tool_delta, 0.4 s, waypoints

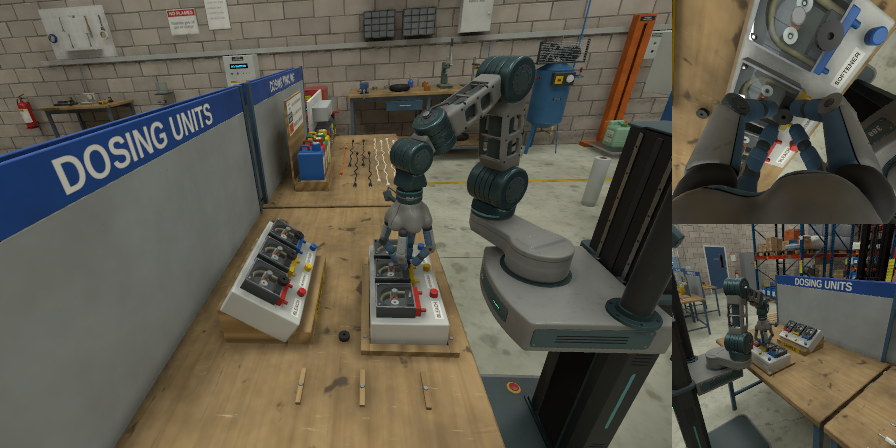R 151 475 708, 0 100 0, 92 0 -39, 28, tips 0 -24 158, 24 0 157, 0 24 157, -24 0 157. Base. Camera 612, -2 46 89, 100 5 0

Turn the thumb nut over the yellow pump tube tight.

R500500503500500427501t500500500m500500500r501500500 B500500500
